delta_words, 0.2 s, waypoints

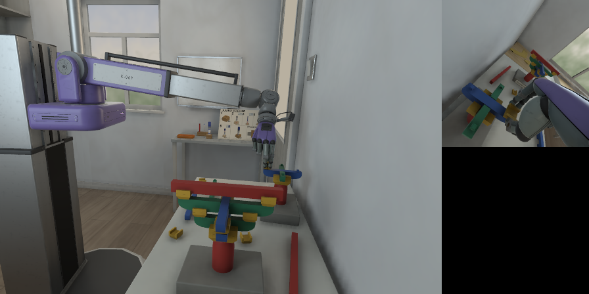R 165 227 768, 0 100 -2, -21 -2 -98, 23, tips 15 28 122, 24 66 123, 7 66 122, -8 28 65, -17 31 56. Base. Camera 1149, 1 23 97, 100 -4 0

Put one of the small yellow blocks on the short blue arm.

R down 2 close 15t502517494i499489497m499492497r500500499l501500501 B500500500
